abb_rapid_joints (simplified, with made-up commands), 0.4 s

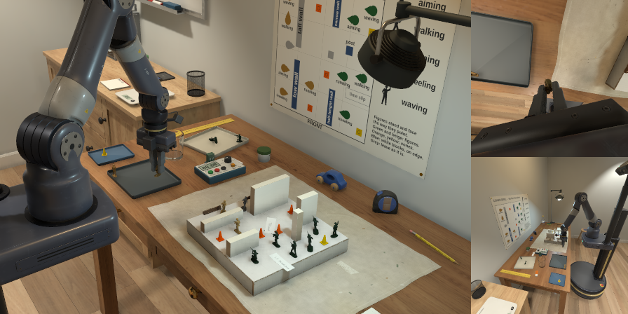R joints -26 45 103 0 32 1, 408 171 123, 0 0 -100, 42 -91 0, 14. Torso joints 566. Base. Camera -243 -1059 861, 54 71 -45, 80 -60 2
MoveAbsJ [-26.1,45.3,103.2,0.0,31.8,1.4], v10, fine, tool0;
g_MoveTo 14.0;
Set_torso [565.9];
Set_base [0.0,0.0,0.0];

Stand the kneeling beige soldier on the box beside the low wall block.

MoveAbsJ [-15.8,44.0,106.8,-0.5,29.8,29.6], v200, fine, tool0;
g_MoveTo 12.6;
Set_base [-0.1,0.0,0.0];
